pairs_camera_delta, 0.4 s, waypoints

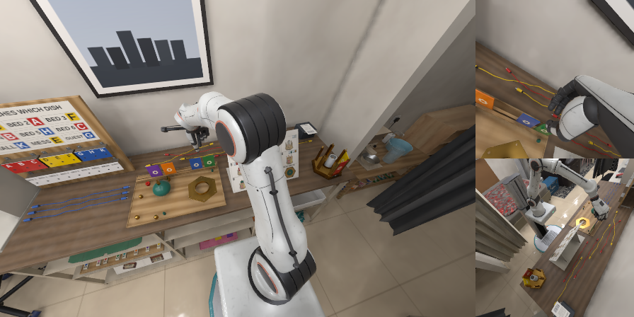R -226 -67 886, 3 71 70, -16 -69 71, 22, tips 21 45 176, 33 88 178, 9 88 178, -14 57 94, -30 55 84. Base. Head -15 48. Camera 1596, 0 -67 -74

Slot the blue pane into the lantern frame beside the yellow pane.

position x=-33 y=+40 z=+25 rotation rx=-0.1 ry=-3.9 rz=-2.9 thumb thumb_x=+0 thumb_y=+0 thumb_z=+0 ring ring_x=+0 ring_y=+0 ring_z=-1 little little_x=+1 little_y=+0 little_z=+0 | base forward=+0 left=+0 turn_left=+0.0 | head pan=-0.1 tilt=+0.0
